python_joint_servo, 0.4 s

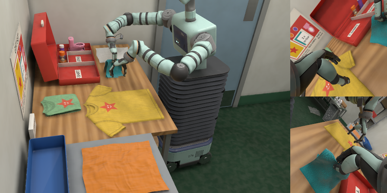R joints 76 55 -57 96 120 -72 -13, 534 -95 873, 0 0 -100, 12 99 0, 1, tips 13 35 102, 17 48 104, 3 48 104. L joints 75 55 -54 110 79 -90 81, 568 119 892, 0 0 -100, -96 26 0, 54, tips 12 -6 104, 18 -73 106, 3 -73 105. Torso joints 170. Base. Camera 985 1469 1671, -34 -77 -55, -93 36 7
right.servo_j([1.330, 0.968, -0.996, 1.675, 2.091, -1.256, -0.228])
right.gripper.move(0.001)
right.move_thumb(0.013, 0.035, 0.102)
right.move_index(0.017, 0.048, 0.104)
right.move_middle(0.003, 0.048, 0.104)
left.servo_j([1.313, 0.962, -0.946, 1.923, 1.371, -1.570, 1.414])
left.gripper.move(0.054)
left.move_thumb(0.012, -0.006, 0.104)
left.move_index(0.018, -0.073, 0.106)
left.move_middle(0.003, -0.073, 0.105)
torso.move(0.170)
base.move(0.000, 0.000, 0.000)

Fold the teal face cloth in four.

right.servo_j([1.419, 1.002, -0.977, 1.685, 2.185, -1.332, -0.164])
right.gripper.move(0.000)
right.move_thumb(0.014, 0.041, 0.100)
right.move_index(0.017, 0.042, 0.102)
right.move_middle(0.003, 0.047, 0.103)
left.move_thumb(0.013, -0.006, 0.104)
left.move_middle(0.004, -0.073, 0.106)
